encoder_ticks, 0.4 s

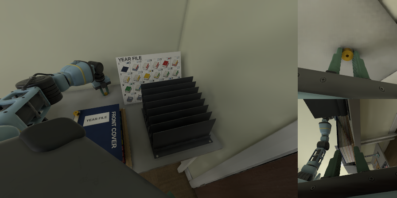R joints -3 25 -25 124 99 -40 -7, 247 -14 26, 29 96 -3, 1 -3 -100, 28. L joints 93 58 -71 48 83 -78 60, 539 611 13, 0 -1 -100, 95 -31 1, 23. Torso joints 384. Base. Head 30 45. Camera 193 41 538, 61 35 -71, 50 -87 0
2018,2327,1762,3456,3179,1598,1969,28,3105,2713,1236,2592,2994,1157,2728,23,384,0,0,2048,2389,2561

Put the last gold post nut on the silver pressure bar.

2018,2327,1763,3456,3179,1598,1968,28,3128,2735,1244,2629,2986,1121,2744,0,384,0,0,2048,2390,2561
